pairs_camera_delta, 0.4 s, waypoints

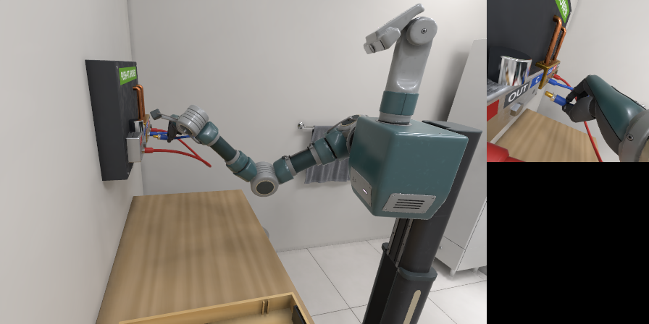R -269 -84 939, -46 61 64, -18 -77 61, 0, tips 15 43 122, 16 55 125, 6 45 63, -10 43 56, -22 42 51. Base. Camera 635, 6 -94 -34

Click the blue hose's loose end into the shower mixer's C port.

position x=-3 y=+1 z=+0 rotation rx=+0.2 ry=-0.1 rz=+0.2 thumb thumb_x=+10 thumb_y=+47 thumb_z=-38 index index_x=+14 index_y=-55 index_z=-46 middle middle_x=+0 middle_y=+0 middle_z=+0 ring ring_x=-1 ring_y=-1 ring_z=+0 little little_x=+1 little_y=+0 little_z=+1 | base forward=+0 left=+0 turn_left=+0.0
